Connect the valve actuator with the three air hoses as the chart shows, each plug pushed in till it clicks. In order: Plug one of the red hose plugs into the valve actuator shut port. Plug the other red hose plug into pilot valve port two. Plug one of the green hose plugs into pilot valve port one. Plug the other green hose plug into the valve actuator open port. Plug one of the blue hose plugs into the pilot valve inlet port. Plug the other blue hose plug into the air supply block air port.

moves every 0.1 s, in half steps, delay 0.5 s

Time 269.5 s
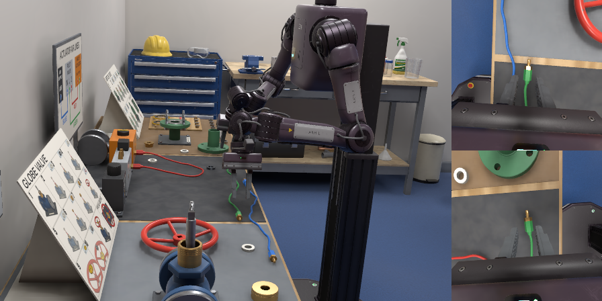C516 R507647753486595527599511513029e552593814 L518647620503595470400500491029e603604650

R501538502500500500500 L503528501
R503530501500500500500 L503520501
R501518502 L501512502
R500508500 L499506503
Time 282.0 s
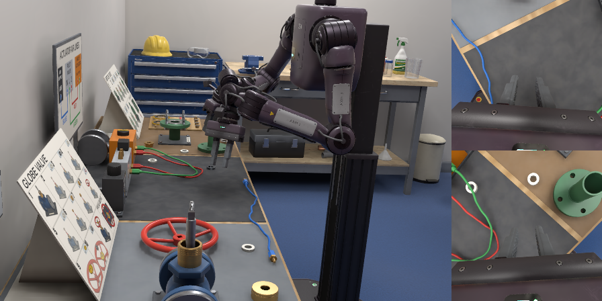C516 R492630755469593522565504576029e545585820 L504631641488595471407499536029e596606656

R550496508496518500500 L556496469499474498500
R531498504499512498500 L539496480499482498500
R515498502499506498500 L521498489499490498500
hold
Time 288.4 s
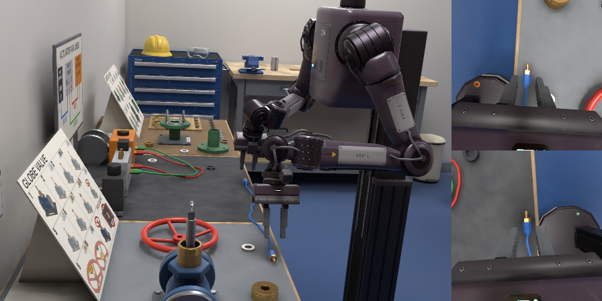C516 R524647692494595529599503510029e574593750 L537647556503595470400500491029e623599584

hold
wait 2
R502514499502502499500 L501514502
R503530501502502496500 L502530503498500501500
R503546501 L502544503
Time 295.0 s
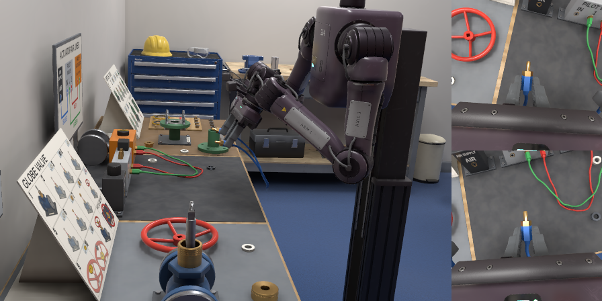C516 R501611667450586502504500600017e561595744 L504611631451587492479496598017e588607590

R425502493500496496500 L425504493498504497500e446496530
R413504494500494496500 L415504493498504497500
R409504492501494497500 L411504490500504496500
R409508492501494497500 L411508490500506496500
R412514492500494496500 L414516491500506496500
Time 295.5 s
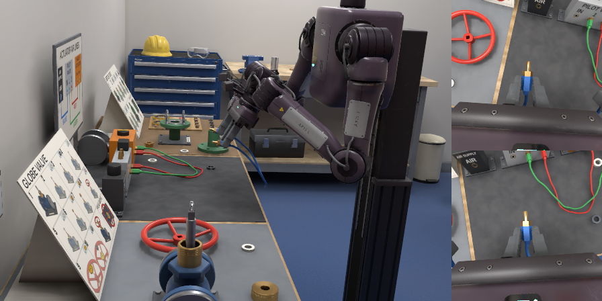C516 R496611667451587502503500600017e561598738 L499611630452587492479497598017e584607594

R417530493500494493500 L419530492500506493500
R426546492501492490500 L426546492501506490500
R442564494501492487500 L445566495501508487500
R459578495500494486500 L462580496501508487500
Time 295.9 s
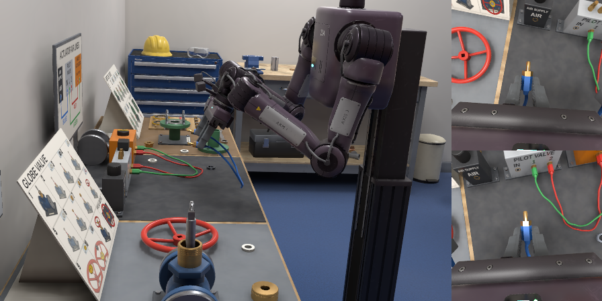C516 R476612665454589500499500600017e558603720 L480613628456589493482499598017e569604598

R472580497502496489500 L472582497501506490500
R475574497501496494500 L478574495500504493500
R481558500501498497500 L485558495e471480473
R490538499 L490540495502500499500
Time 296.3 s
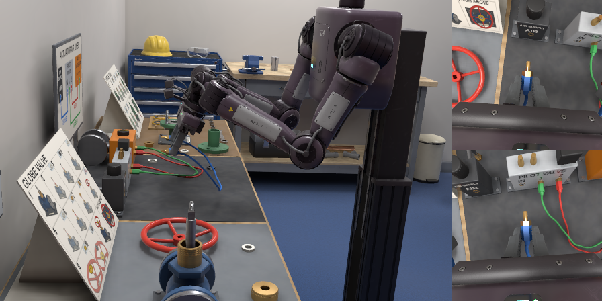C516 R459621664462592498494500600017e553603706 L462621627462592494487501599017e556599596

R496516500 L495518496
hold
hold
hold
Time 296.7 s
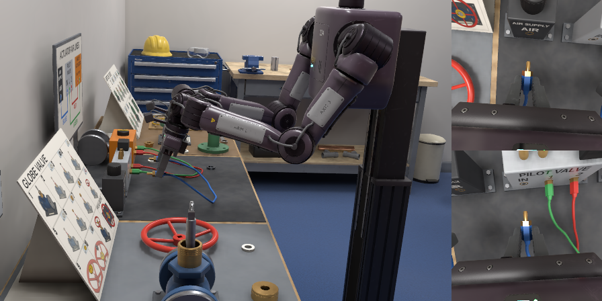C516 R451640663470595497490500600017e551602700 L455640626469595496491501600017e549595590

hold
hold
R500498500
L503498501
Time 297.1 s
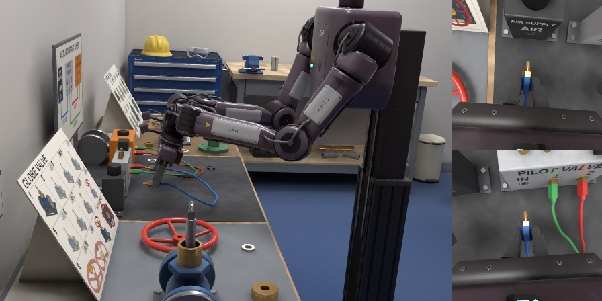C516 R451642663469595497490500600017e550602700 L454642626469595497491500600017e549595589

R501498502
hold
hold
hold
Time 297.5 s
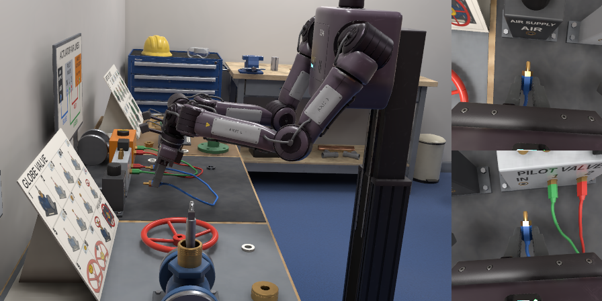C516 R450642663469595498490499600017e550601700 L454642626469595497491500600017e549595589

R494506499 L494506499
R486514497 L486516500
R476524496 L475524497
R472530497498502501500 L469528496
R476524496 L475524497
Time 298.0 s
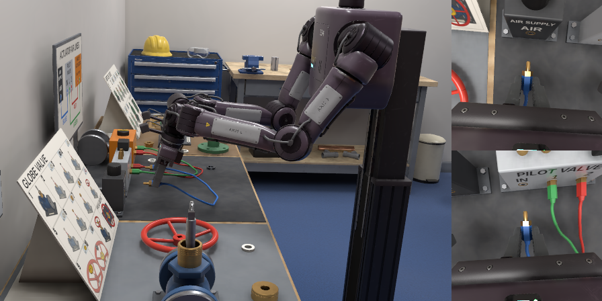C516 R450642663469595498490499600017e550601700 L454642626469595497491500600017e549595589

R485516498 L483516499
R493506500 L493506500
hold
R503498501
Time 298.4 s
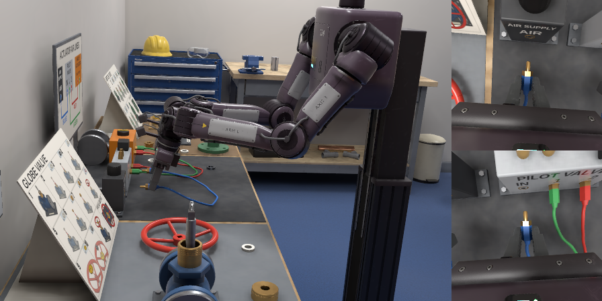C516 R446647662470595498491499600017e546599698 L450647626470595497491500600017e544591589

hold
L499500498
R490498499 L489500498
R478498500 L480498498
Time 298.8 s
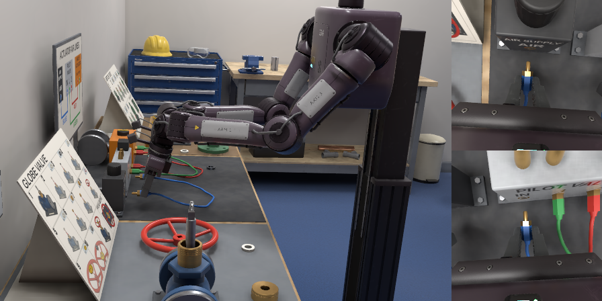C516 R443650662469595497491500600017e545598697 L446650625469595497491500600017e542590589

R478498500 L480496498
R485498498500498500500 L485496498
R489498498 L487498499
R490496499500500500500 L489496498
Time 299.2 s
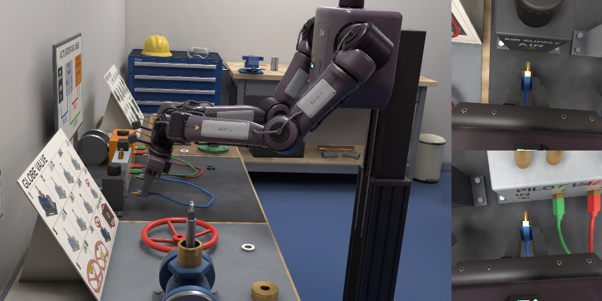C516 R442650662469595497491500600017e544598696 L445651625469595497491500600017e541589589

R493496500 L494496499
hold
L499498498
hold
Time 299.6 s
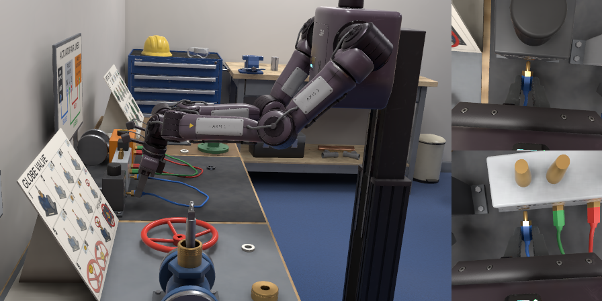C516 R437650662469595497490500600017e540595695 L441651625470595497491500600017e537585591

R498498501 L499498498
R493498500 L492498498
R485498498 L483498496
R478498500 L479500497
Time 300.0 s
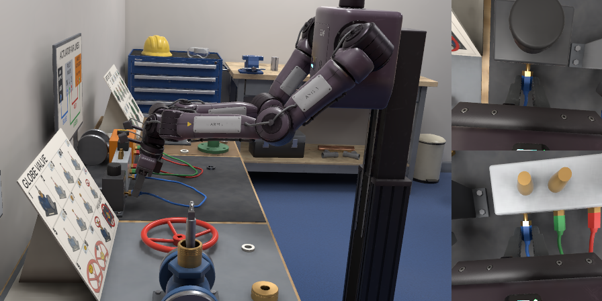C516 R436650661470595497490500600017e538595694 L440650625470595497491500600017e536585591

R476498499 L479500497
R476498499 L476500496
R473500498 L472500497
hold
hold
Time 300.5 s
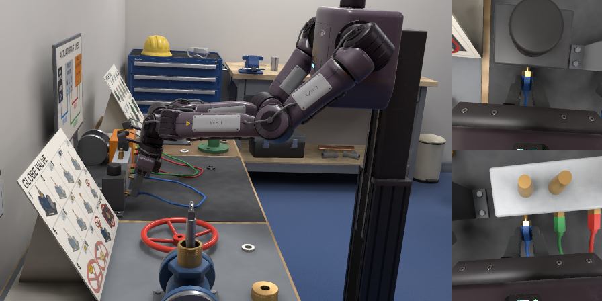C516 R435650661470595497491500600017e536593693 L438650625470595497491500600017e534582593

R490498499 L489498498
R498498501 L496498498
R504498500 L503498498
R508498502 L506498498
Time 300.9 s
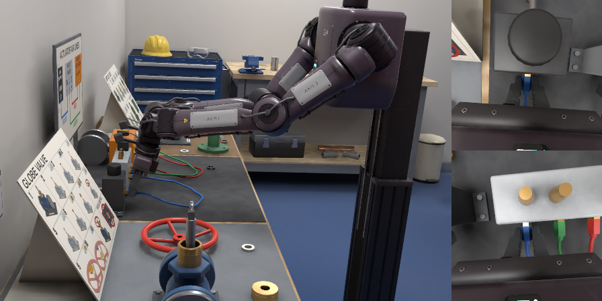C516 R433650661471596497490500600017e533590692 L437650625471596497491501600017e532579595

R508498502 L506498498
L506498498
hold
hold
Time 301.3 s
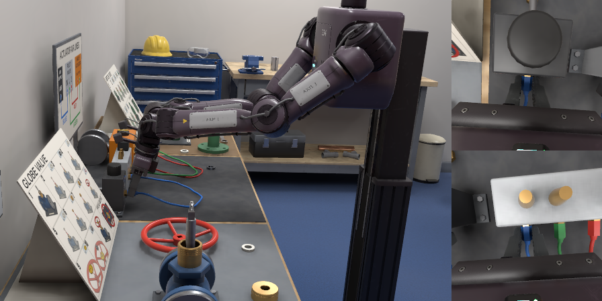C516 R433650661470595497490500600017e535592693 L437650625470595497491500600017e533582593

R503498501500500500515 L501498497501500502515
R497498499 L496498498
R500496500 L499496498
R503494501 L502494499
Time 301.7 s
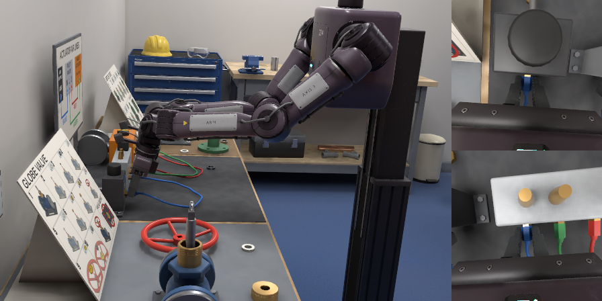C516 R433650661469595497490500600017e536593694 L437650625470595497491500600017e534583592

hold
hold
hold
hold
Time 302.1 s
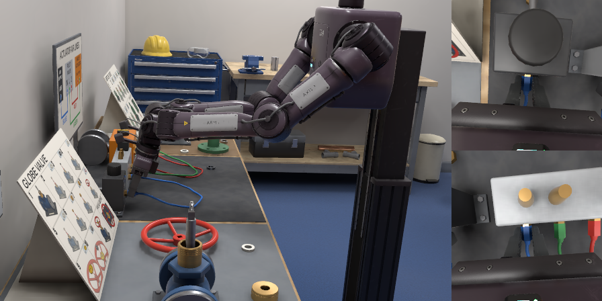C516 R433650661470595497490500600017e536592693 L437650625469595498491500600017e534582592

hold
hold
R513482501 L513482501
R525466503 L525466503
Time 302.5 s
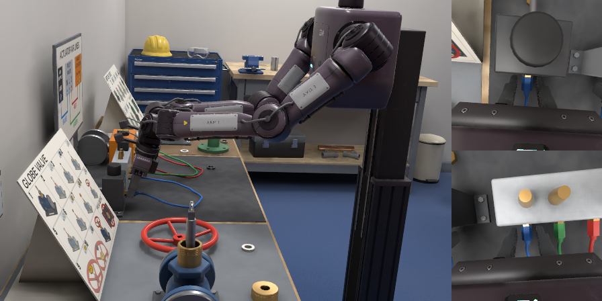C516 R433650661469595497490500600032e536593694 L437650624469595498491500600032e534583592

R545450507501502502500 L547450503
R562440512500502504500 L565440501498498501500
R576438515500500504500 L578438500498498504500
R582440517500500504500 L584438498499500506500
R579442516499500506500 L582442498499500506500
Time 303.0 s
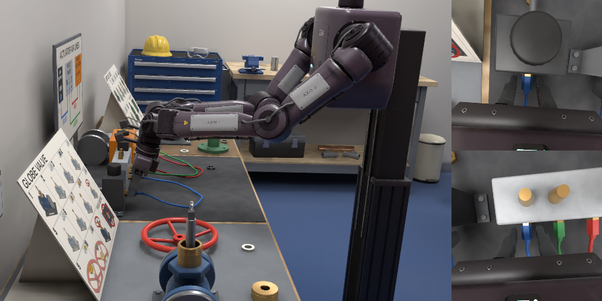C516 R435647661469595497490500600032e539595695 L438648625469595498491500600032e537585591

R573446515499500506500 L574448498499500503500
R558458513 L558458498499500503500
R539472509501500502500 L539472499
R518488503 L521488499
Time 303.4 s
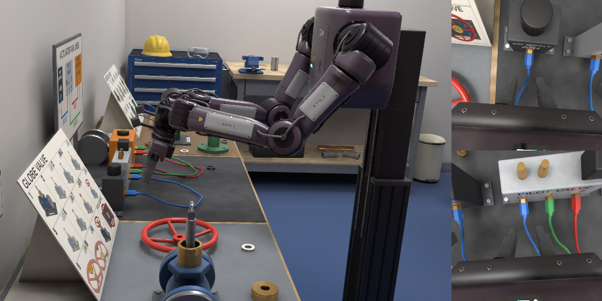C516 R449635664466594497491500600032e551602702 L452635625466594497490500600032e550596591

R506496501 L507496500
hold
hold
hold
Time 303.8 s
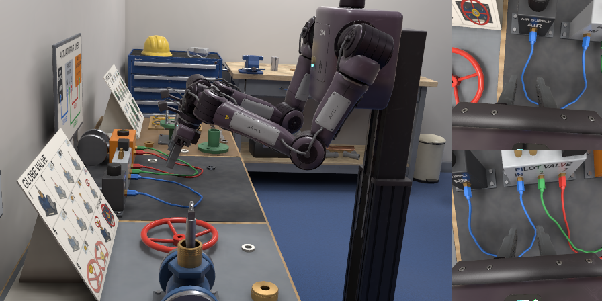C516 R464624667463593497491500600032e559605709 L467624624463593496490500600032e562602597

hold
hold
hold
hold
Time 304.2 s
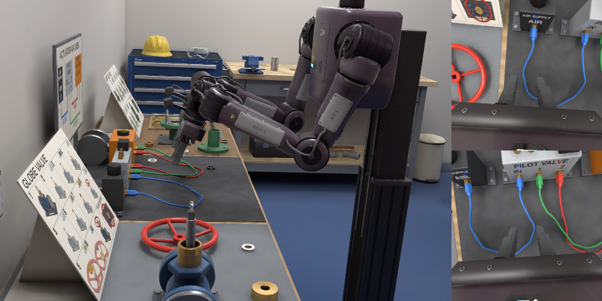C516 R464624667463593497491500600032e559605709 L468624624463593496490500600032e562602598

hold
hold
hold
hold
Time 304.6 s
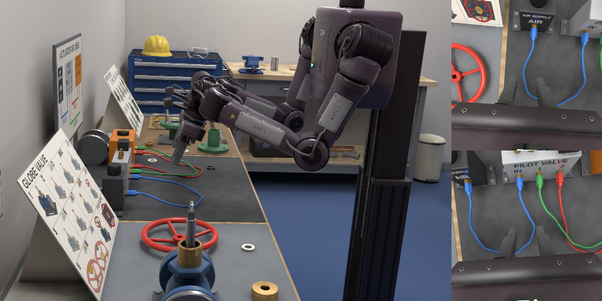C516 R464623667463593497491500600032e559605709 L468624624463593496490500600032e562602598

hold
hold
hold
hold
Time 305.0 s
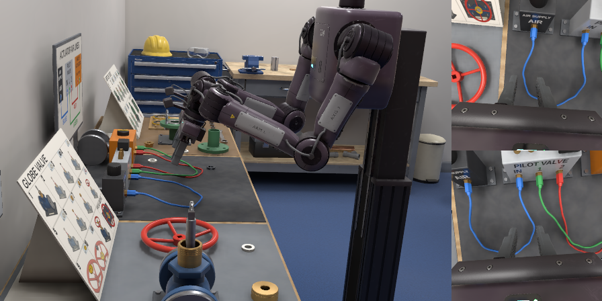C516 R464623667463593497491500600032e559605709 L468624624463593496490500600032e562602598

hold
hold
hold
hold
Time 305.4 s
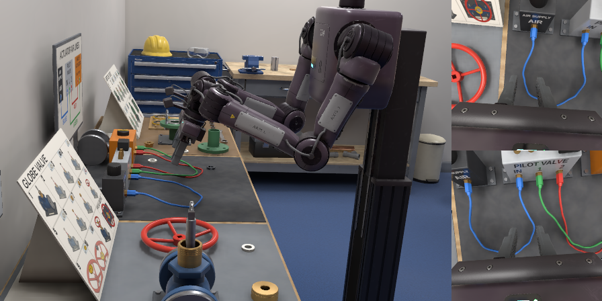C516 R464623667463593497491500600032e559605709 L468624624463593496490500600032e562602598

done
